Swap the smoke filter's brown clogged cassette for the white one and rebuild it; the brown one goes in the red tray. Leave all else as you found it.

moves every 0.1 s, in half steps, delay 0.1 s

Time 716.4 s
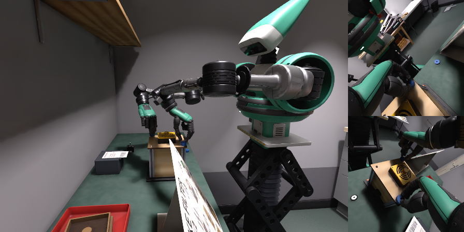C512 R470564472498600501532502405008t515535624i524559626m506558626r490540566l479539559e530529539 L511564441500600499400500503009t515465624i524440626m506442626r490460566l479461560e535502381

R502524500500616500500 L498500500502386498500
R502524498500614500500e548510567 L496498498502388500500e543500406
R502524498498612500500t504500501e538520542 L496498498502388500500
R504522498498610500500t506500501e529530517 L496498500504390500500
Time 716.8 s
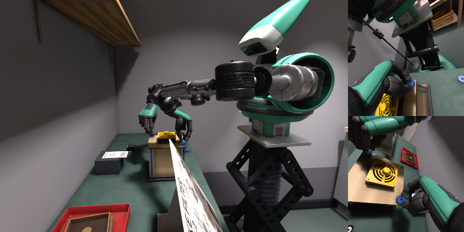C512 R470564473499600502444501417009t510535624i524559626m506558626r490540566l479539559e539532552 L511564441500600499436499423008t515465624i524442626m506442625r490460566l479461560e543502363

R504522498498610500500t508501501 L498500500504392500500
R502522496498606502500 L498498500502396500500e554466439
R500522496500600502500t510501500 L496500498502400500500
R501522494500590502500t511501500 L496500498502410502500
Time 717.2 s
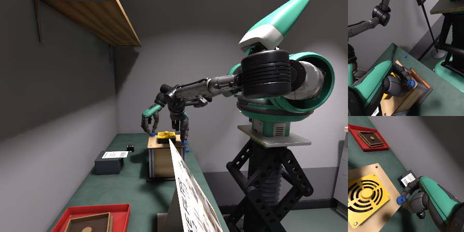C512 R471564473500600500405500469009t510534625i524559626m506558626r490540566l479539559e539537549 L511565441501600499498499400008t515465624i524442626m506442625r490460566l479461560e554496350

R501520494500580500500t511501500e480510454 L496498500502422502500
R500520496500574500500t510502500e478504452 L498498500502430500500e514458497
R500512496502558500500m500498499 L498506502502444500500e506492497
R500498496502532500500 L498522500502470500500
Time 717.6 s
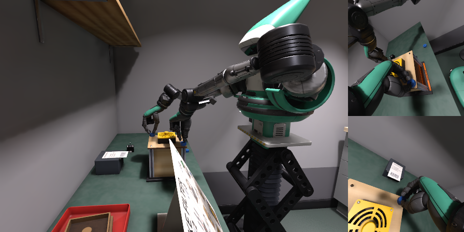C512 R471565473500600499403501524007t517537624i524559626m506560626r490540566l479539559e534538539 L511564441500600500551500414008t515465624i524442626m506442625r490460566l479461560e558489349

R498488496502498500500m500498498 L496526498500502500500
R498488496500462500500t500498500m500497498 L498520496498538500500
R500496500500440500500t494499500 L498520496496560500500e490542499
R498502502498428500500m500500501 L500520498496572498500m500498500e488574497
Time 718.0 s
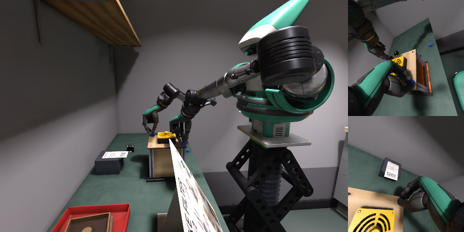C512 R471563472501600501400500508007t520536624i524559626m506558624r490540566l479539559e535537543 L510566442499600501537501407008t516465625i524443625m506443625r490460566l479461560e557494348

R496502502498416498500t495500500m500501501e527496551 L500520496498584498500t499499500i500498501e479592510
R498502500498406498500 L503518494498596498500e465574531
R500504498498396498500 L503520494498606498500e451552552
R498498500496388498500 L502520496498612498500m500501501e441532571
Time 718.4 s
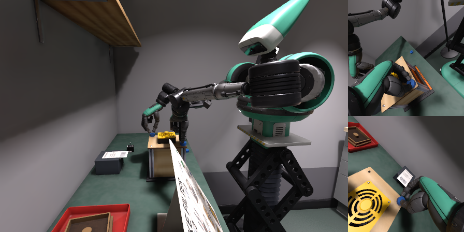C512 R471563472501600501411501454008t515536624i524559626m506558625r490540566l479539559e540535552 L510566442499600501482501402008t515465625i523442625m506441625r490460566l479461560e550507353

R496500500496384498500 L502520496498616498500m500501500e438520584
R496500500496384498500 L501520494496618500500i501498501e441512593
R498500498496384498500 L499520494496618500500e449502596
R496496496496384498500 L499520494498618500500e457492594
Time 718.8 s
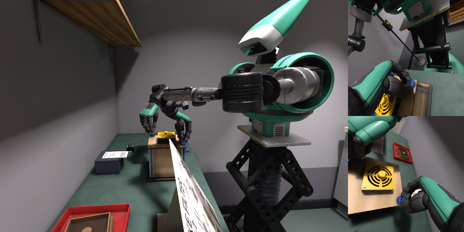C512 R471563473500600502473502404008t515536624i524559626m506558625r490540566l479539559e535532547 L511566442500600501416500446008t515465625i523443625m506441625r490460566l479461560e538509371

R496498496496384498500 L499518494498618500500e465490591
R496500496498386496500 L497518494498614500500e477492576
R498510498498420498500 L495506493498578500500i502496501e487500547
R498526498500468498500 L495492493
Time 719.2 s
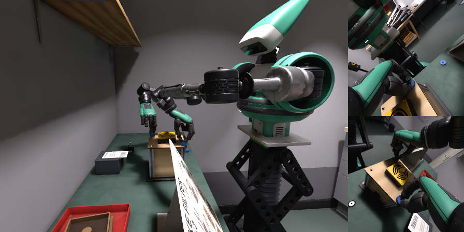C512 R471563472499600500550500414008t515536624i524559626m506558625r490540566l479539559e526527530 L511566442501600500403501523008t514465625i523443625m506441625r490460566l479461560e533507386

R498526498502530500500 L496488496500472500500
R500522498504582500500t499499500 L500490502500420500500i500501500
R502522502502610498500t498500500i499499499 L500498502500392500500e523510428
R502522500500616498500 L498498500502386500500i499502499
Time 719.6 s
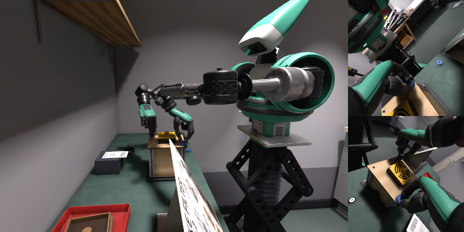C512 R470564472499600501523501403008t513535624i524558625m506558625r490540566l479539559e532531541 L511565441500600499400500493009t515465625i525440626m506442625r490460566l479461560e536508378

R500520502500616500500 L496498498502386500500e541502409
R500520500502614502500t503502500i500502501 L496498498502388498500
R500518500502612502500 L498498500502390498500e554494415
R502518500500612500500t505503500i501504502 L498500500504390500500
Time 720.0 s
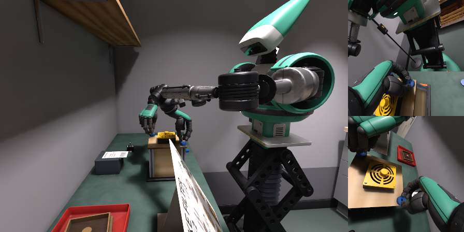C512 R470565472499600501445501416009t511533624i523555624m506558625r490540566l479539559e540534552 L511565441500600499437499423008t515464625i524442625m506442625r490460566l479461560e545508360

R502518500500610500500t506503500i501505502 L498500498504394502500e559476429
R502516498500606500500t507504500i501505502 L498498498502398500500
R502516496500602502500t508504500i501506502 L498498498502402500500
R501516494500592502500t509504500 L498498500502410500500
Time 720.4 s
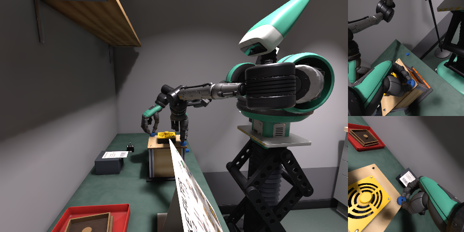C512 R471565473500600500403500477008t510534624i523556624m506558625r490540566l479539559e538537548 L511565441501600499507499400008t515464625i524442625m506442625r490460566l479461560e556503348

R501516494502586500500t510504500i501507503e476512439 L498500500502418500500
R499508494502568500500t512503500e477502446 L498506500502436500500e511496491
R499494494502538500500t513503500i501507503e483496466 L496520500502464502500
R496486496500498500500t511504499i501504501m500497499 L496528500500504500500
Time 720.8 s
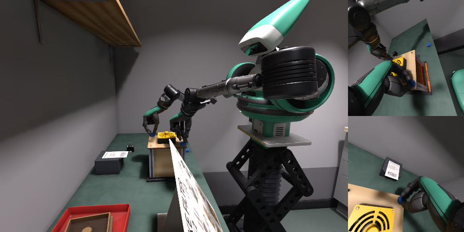C512 R471565473500600500404500529011t513534625i524561627m506561626r490540566l479539559e534538538 L511565441500600500556500417008t515464625i524442625m506442625r490460566l479461560e559501346

R496488496498456500500i500498499 L498518500498544500500
R498494500498430498500t496499500i499496498 L500518496498570500500i500498501m500498501
R500500502498414498500t493498500i499496498 L500518498498588498500e478544518
R498500500498404498500t493497500m500501500 L502518498498598498500m500498501e467556531
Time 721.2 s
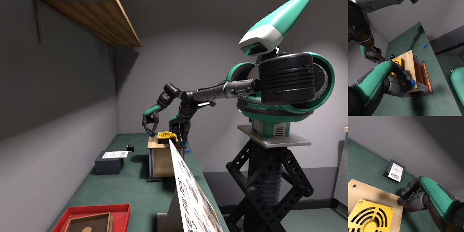C512 R471563472501600501400501496006t520537624i524560626m506558625r490540566l479539559e537536547 L510566441499600501526501404007t516464625i523442624m506443625r490460566l479461560e556505347

R498502500498394498500e524492542 L504518496498608498500t499501499i501499501e453546550
R498500500496388498500 L504518496498614498500i501499502e444528565
R500502500496386498500 L504518496498618498500e438520580
R498498498496386500500 L505518494498618498500m500498501e441514587
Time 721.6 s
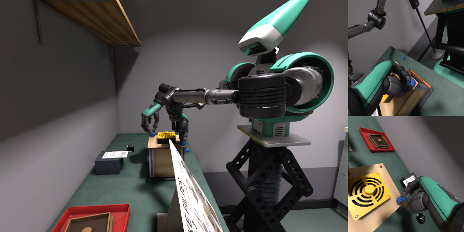C512 R471563473501600502431502428008t515535624i523558625m506559625r490540566l479539559e539533552 L510566442499600501452501412008t515465624i523443625m506442625r490460566l479461560e545511360

R498498498496384498500 L505518492498618500500t500500501i502497502m500499501e445502593
R498498496496384498500 L503518492498618500500e453492594
R499496494496384498500 L501518492496618500500i502494502e461490593
R498498496496384496500 L499520490496618500500e472500584
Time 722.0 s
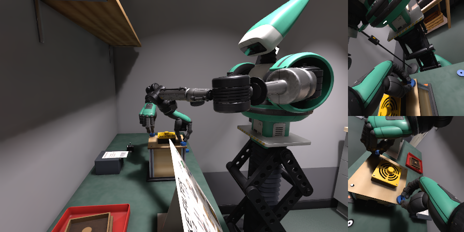C512 R471563473499600501506501400008t515535624i523558625m506559625r490540566l479539559e531530541 L511566443500600501403500476007t515465625i523446625m506442625r490460566l479461560e535509379

R498506496498404496500 L499512490498596500500i503492501
R498520496500448498500 L497496490498552500500
R498528496502506500500 L497488492498498500500i503491502
R498522498504564500500 L500488498500440500500i501495501
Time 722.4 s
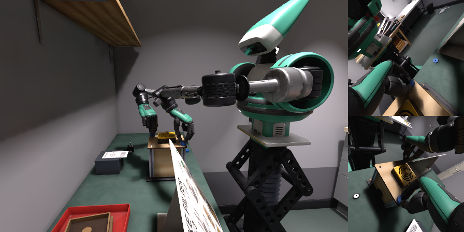C512 R471565472500600500556500417008t515534624i524557625m506558625r490540566l479539559e527527530 L511566441500600499404500528010t515465625i525439626m506441626r490460566l479461560e534509385

R498520502504602502500t500502500 L500494502500402500500i499502499m500500499e518508439
R494520501504616502500t502503500i500504502 L496500502502388498500i498504499m500501499
R494520501502616500500t503504500m500501502 L494500499502386498500i498504499e539504411
R494520499502616500500i501506503 L494500497502388498500
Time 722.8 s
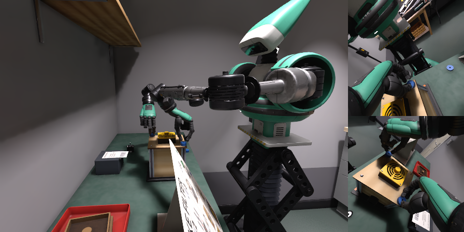C512 R471565472500600501490501400007t513533625i523554624m506558624r490540566l479539559e536533547 L511565441500600499408500461010t515465625i524440626m506441625r490460566l479461560e539511370

R498520500502614500500t504504499i501508503 L496498500502390500500
R500520502502612502500t506506499i501509503m500502502 L498498500504390500500e558488415
R498520502502612502500i501510503 L496498500504390500500
R496520504502612500500t506507499i502512504 L494500499502392500500
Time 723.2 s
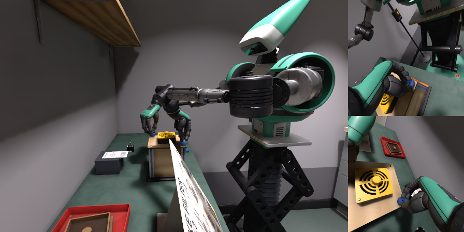C512 R471565472500600500422500437008t513533625i523553624m506560626r490540566l479539559e540535552 L511564441500600499463499407009t515465625i523441625m506442625r490460566l479461560e550509353

R494518501502608500500t506507498i502513504m500499499 L494500499502396500500
R496518502502600500500i502514504m500498499 L496500502502404500500
R496518502502590500500i502515504m499497499e473510443 L498500502502412500500
R498518504502576500500t504507498i503516504m499495499e477504450 L498498504502428502500
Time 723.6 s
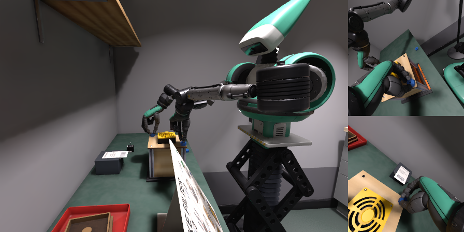C512 R471565472500600499400500505009t515534625i523554624m507562626r490540566l479539559e536538542 L511565441501600500534500406009t515465625i523441625m506442625r490460566l479461560e558504346

R498518504502546500500m499494498 L496498504502458502500
Ri501504500
Rt501506498i499493498m500493498
Ri499491498m500493498
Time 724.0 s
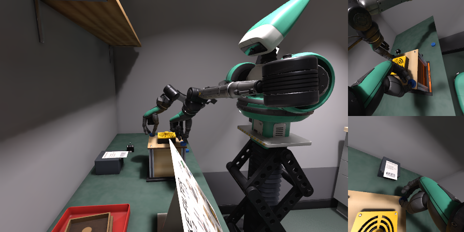C512 R471565472500600499405500531014t517534624i525565627m506562626r490540566l479539559e534538538 L511564441500600501557501418009t515465625i523441625m506442625r490460566l479461560e559503345

Rm500492498
Rt499507498
Rm499491497 L500500504
Rt498508499
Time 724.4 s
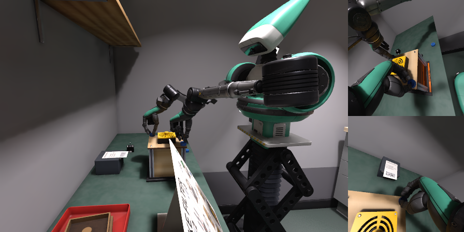C512 R471565472500600500405500531011t518534624i524559626m507561626r490540566l479539559e534538538 L511564441500600501557501418009t515465625i523441625m506442625r490460566l479461560e559503345

Rt498509499m499491497
Rm499490497
Rt498509498m499490496
Rt497509498m500489496
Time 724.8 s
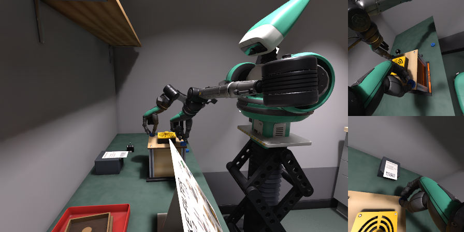C512 R471565472500600500405500531010t517535625i524559626m506561626r490540566l479539559e534538538 L511564441500600501557501418009t515465625i523441625m506442625r490460566l479461560e559503345

R502506504t497509497m500489495 L498510502
R502492504m500488495 L498526502
R500488504500478500500 L498526500500522500500
R500488502500446500500t496509497m499487494 L500516498498554498500
R500496500498424500500t500498500m500499499 L500516498498576498500
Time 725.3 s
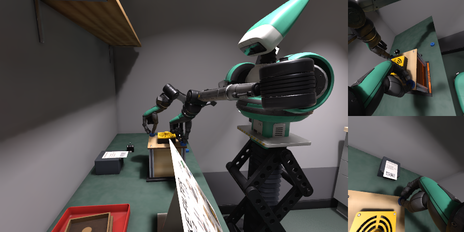C512 R471563472501600500402500520000t514541623i524559626m506552623r490540566l479539559e535537542 L511566442499600501548501412008t516465625i523441625m506443624r490460566l479461560e558504346

R498500500498410498500t501495501m500506502 L500516500498592498500m500498502e476546522
R496502502498400498500t501495501m500507503 L500516500500602500500t497499499m500497502
R496502500496394498500 L498516500502608498500t495500499i501501500m501496502
R498502500496392498500t500498501 L498516500500610498500t493500499m501495503
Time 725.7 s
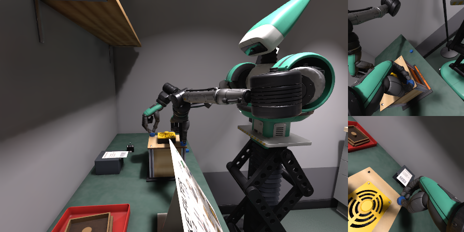C512 R471563472501600502410501456006t515537624i524559626m506557625r490540566l479539559e539534552 L511566442499600500485500401007t519465624i523441625m506445624r490460566l479461560e551512353

R498500500496392498500 L500516500498612498500t495500500i501502500m501494503e442516579
R498498500496390498500 L504516496498612500500i500502500e444506585
R498496498496388498500 L505516494498614500500m500493503e447494591
R500498496496386498500 L503516492498616500500t501500500e455486590
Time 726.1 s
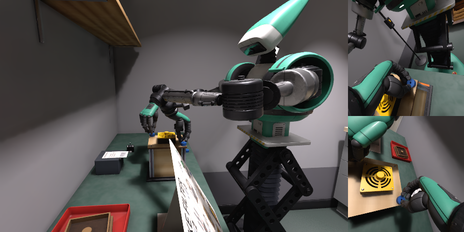C512 R471563473500600502468502405008t515535625i524559626m506558625r490540566l479539559e536532548 L511566443500600501419500441006t513465624i524442625m506444624r490460566l479461560e539512370

R498498496496384498500 L501516492496616500500m500492503e463488589
R498500496496384498500 L499516492496616500500e474500580
R498506496498410498500 L497506490496592500500t501499500m500498501
R496520496500454498500 L495492489498548502500m500503499
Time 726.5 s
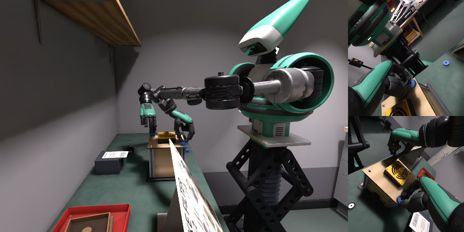C512 R471563473499600499546500411008t515535625i524559626m506558625r490540566l479539559e527527531 L512566443501600500402501518011t514465624i523442625m506437627r490460566l479461560e534511385

R496528496502510500500 L495484493500490502500i501500500m500504498
R498520500504568500500 L498486500500434500500t501500500
R500520502504604500500i499500500 L500496502500398500500i500499500m500502499e520510436
R500520502502616500500t502502499 L498500500500386500500m500501500
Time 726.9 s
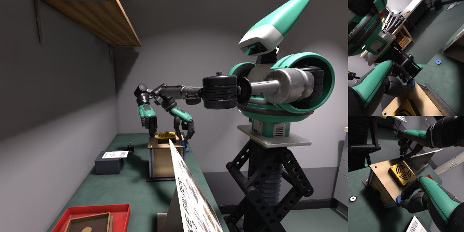C512 R471565472500600501519501402008t511534625i524556625m506558625r490540566l479539559e531531539 L511564442500600500401500489008t515464624i524442625m506441625r490460566l479461560e536511379

R498520502502616502500 L494500497500386498500e538508413
R498520500502616502500t506501499i500504501 L494500497502388498500
R498520500502614500500t507502500 L496500498502390500500e553496413
R500518500500612500500t509503500i500505502 L498500500502390500500
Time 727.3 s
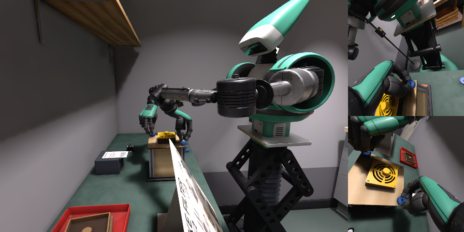C512 R471565472500600501442501419008t507533624i523555624m506558625r490540566l479539559e539533552 L511564441500600499439499420008t515464624i524442625m506442625r490460566l479461560e544512361

R502518502500612502500t512504500 L498500500502390500500
R502518500502612502500t512504500i501508503 L498500500502392500500e556478437
R500518498502608502500t512505500 L498500498502396500500
R498516498502600500500t512505500i501508503e475516445 L498498500502404502500
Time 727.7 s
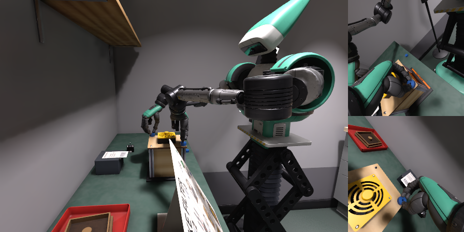C512 R471565473500600500404500473010t511533624i523558625m506560626r490540566l479539559e538536549 L511564442501600499503499400008t515464624i524442625m506442625r490460566l479461560e556508348

R501516494500592500500t513505499i500504501 L498500500502412502500
R499508492500572502500t514504500i500499500 L498506500502430500500e513502489
R499492490502540502500t515504500i500496499 L498522500502462500500
R497484490500498502500t516503499i500495498m500498499 L496528498502504500500
